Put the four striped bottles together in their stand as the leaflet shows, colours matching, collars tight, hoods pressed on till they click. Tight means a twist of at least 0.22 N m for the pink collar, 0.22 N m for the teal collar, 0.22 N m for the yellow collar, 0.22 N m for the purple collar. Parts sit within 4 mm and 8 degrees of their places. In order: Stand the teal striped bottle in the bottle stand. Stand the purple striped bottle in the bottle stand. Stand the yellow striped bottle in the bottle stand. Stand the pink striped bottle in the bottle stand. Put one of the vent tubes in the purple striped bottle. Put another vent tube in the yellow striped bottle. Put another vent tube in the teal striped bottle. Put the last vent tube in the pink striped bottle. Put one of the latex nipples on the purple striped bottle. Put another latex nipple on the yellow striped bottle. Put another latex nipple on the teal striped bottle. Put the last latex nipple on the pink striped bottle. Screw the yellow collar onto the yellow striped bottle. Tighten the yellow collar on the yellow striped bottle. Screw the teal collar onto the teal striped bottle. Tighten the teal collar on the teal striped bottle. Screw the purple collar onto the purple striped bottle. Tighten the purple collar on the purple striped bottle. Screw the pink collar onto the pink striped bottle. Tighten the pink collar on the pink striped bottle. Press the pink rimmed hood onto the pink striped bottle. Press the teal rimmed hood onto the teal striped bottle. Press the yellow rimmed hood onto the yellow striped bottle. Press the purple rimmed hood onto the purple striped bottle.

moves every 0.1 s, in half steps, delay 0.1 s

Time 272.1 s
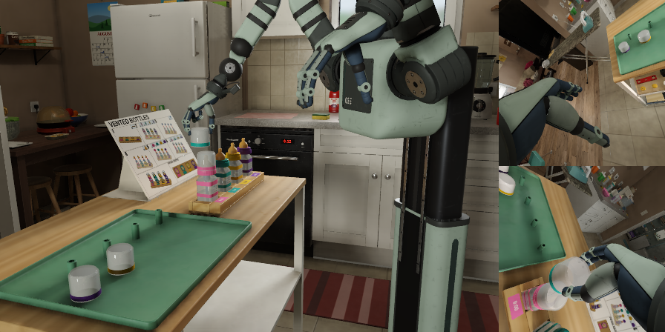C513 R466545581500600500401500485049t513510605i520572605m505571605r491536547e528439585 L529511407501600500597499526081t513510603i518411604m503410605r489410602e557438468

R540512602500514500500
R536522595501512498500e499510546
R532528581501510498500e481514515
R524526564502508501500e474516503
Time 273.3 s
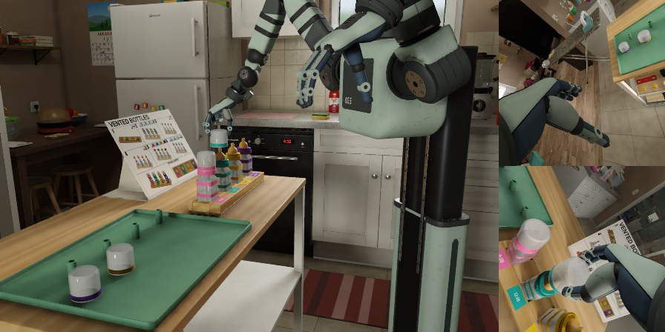C513 R474552605500600500400500495049t513510605i520572605m505571605r491536547e527443597 L528512407501600500597499526081t513510603i518411604m503410605r489410602e557438468

R503498497
hold
hold
hold
R505510504t502537488
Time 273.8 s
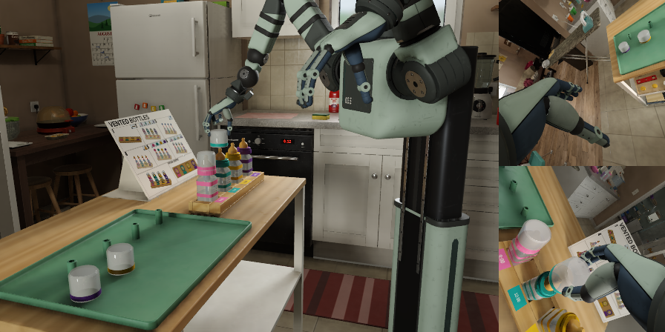C513 R474552605500600500400500495049t513510605i520572605m505571605r491536547e527442596 L528511407501600500597499526081t513510603i518411604m503410605r489410602e557438468

R508524507
R506536506
R503540503
R502536501
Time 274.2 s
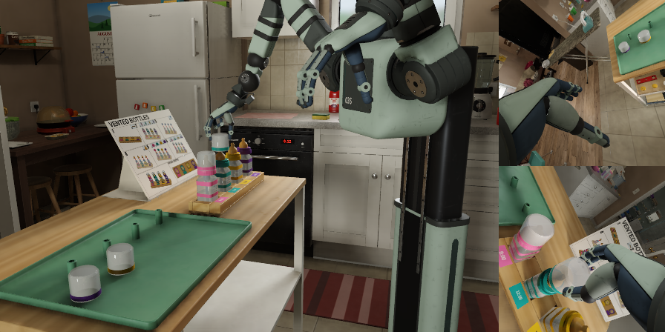C513 R475558606500600500400500495048t512510604i520572605m505571605r491536547e523447600 L529511407501600500597499526081t513510603i518411604m503410605r489410602e557438468

R502526499500502500500
R502516499500516500500
R502510499500530500500
R503508497502536501500
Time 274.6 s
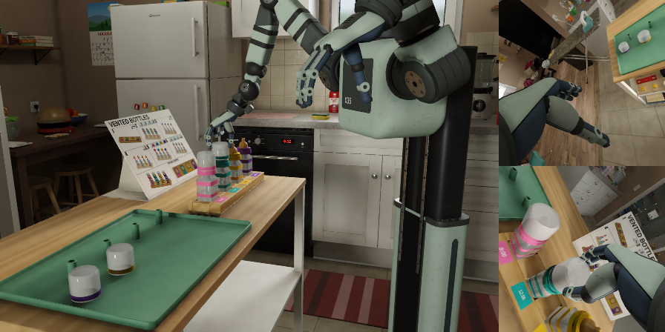C513 R475564606501600500400501503048t512510604i520572605m505571605r491536547e518450599 L528511407501600500597499526081t513510603i518411604m503410605r489410602e557438468

R502508499502536501500
R502514499500522500500
R502518501500508500500
R503520503
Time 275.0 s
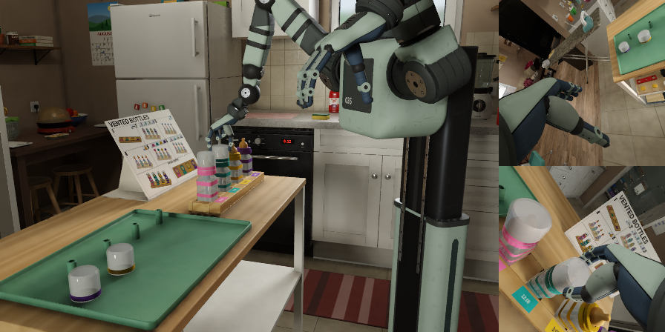C513 R475566605500600500403500522049t511510604i520572605m505571605r491536547e515451592 L528512406501600500597499526081t513510603i518411604m503410605r489410602e557438468

R503524503
R503524503
R503520503
R503510503
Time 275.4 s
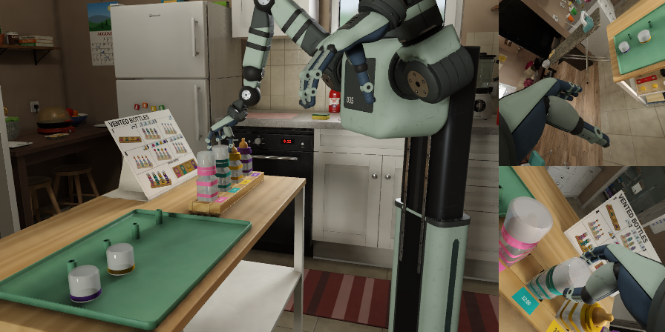C513 R475566605499600501403499523048t511510604i520571605m505570604r491536547e514452592 L529512406500600501597500526081t513510603i518411604m503410605r489410602e557438468

R505498504
R505486506
R503476503
R504478501
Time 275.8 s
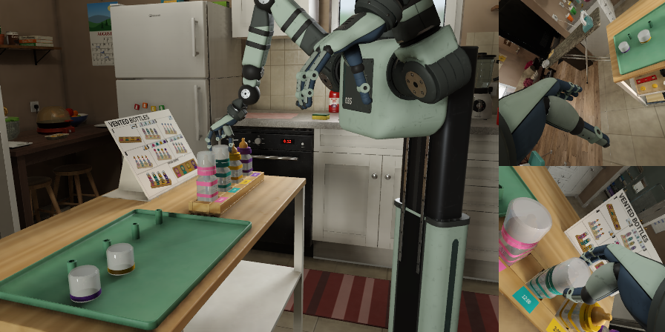C513 R475565606501600501403501523049t511510604i520571605m505570605r491536547e517449591 L528512407501600500597499526081t513510603i518411604m503410605r489410602e557438468

hold
R504496499
hold
R500498500
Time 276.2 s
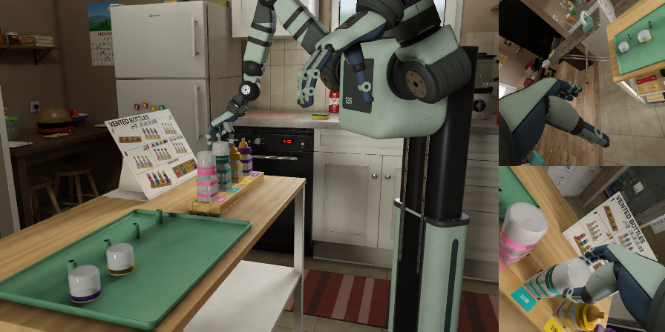C513 R475563606501600501403500523049t511510604i520571605m505570605r491536547e517448591 L529511407501600500597499526081t513510603i518411604m503410605r489410602e557438468

hold
hold
Rt505536490i499481498m500483496
R504510501t502518498i499491500m500491499
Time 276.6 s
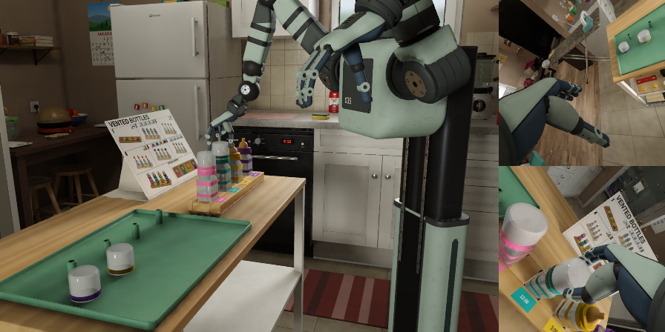C513 R475563606501600501403501523049t511510604i520571605m505570605r491536547e517448591 L528511407501600500597499526081t513510603i518411604m503410605r489410602e557438468

R502520501t499500500i499500500m500499500
R502516501t499499500i499500500m500501500
Ri500501500
Rt500501500i500501500m500501500
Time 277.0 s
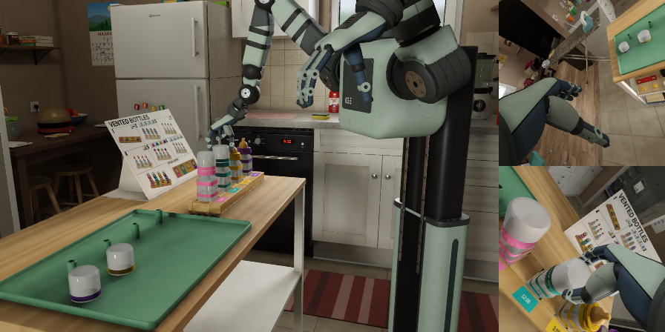C513 R475566606501600501403501523053t510507604i520572605m505572605r491536547e515450592 L528511407501600500597499526081t513510603i518411604m503410605r489410602e557438468

Rt500500499i500502500m500501500
Rt500496500i500505500m500505500r500500501
Rt501490500i500508500m500510500r500499504
Rt502490500i500509500m500511500
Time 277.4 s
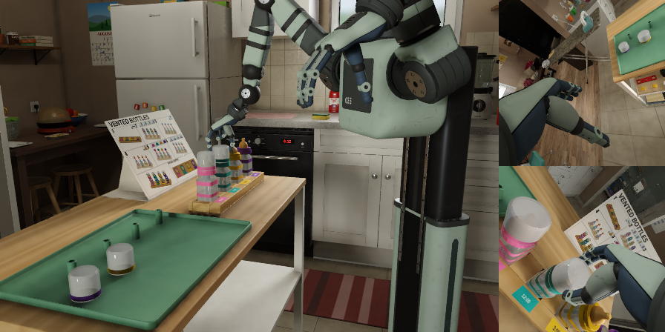C513 R475565606501600501403501523059t510505604i520576605m505575605r491536548e515450592 L529511407501600500597499526081t513510603i518411604m503410605r489410602e557438468

R501496498t502493500i500507500m500508500r500499505
R501478496i500503500m500503500r500499504
R499460491i500499500m500499500r500499504
R490458464500498500500
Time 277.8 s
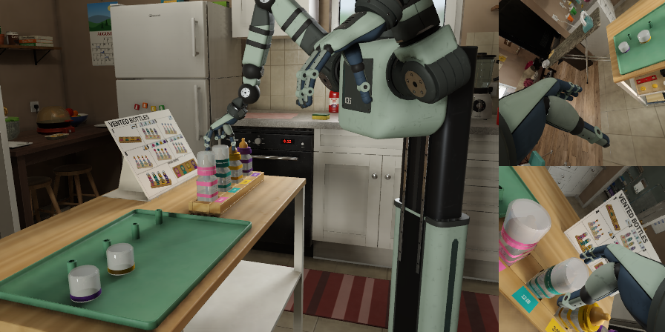C513 R475563605501600501403500522076t512496604i520585605m505585605r491534554e518447590 L528511407501600500597499526081t513510603i518411604m503410605r489410602e557438468

R479466433500494500500i500498500m500498500
R468476413500492500500t500501500
R462484405500490500500
R463490403500490500500
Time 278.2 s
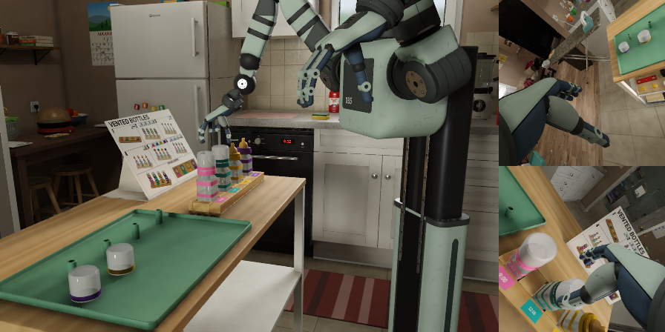C513 R468556588501600501401501517073t513497604i520582606m505583605r491534555e520444574 L528512407501600500596499526081t513510603i518411604m503410605r489410602e557438468

R463494403499490502500
R465502403499490502500
R467510404498488499500
R466520408500488500500
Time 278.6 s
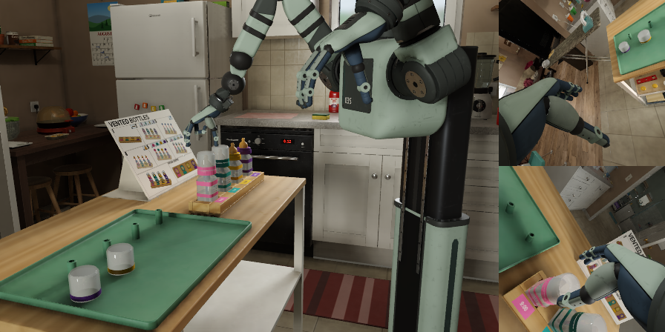C513 R461557567500600500400500509073t513497604i520582606m505583605r491534555e520448559 L529511407500600500597499526081t513510603i518411604m503410605r489410602e557438468

R465530410500490500500
R466542412500490500500e468544467
R468548415499490502500e463548478
R470554422499490502500e458554487
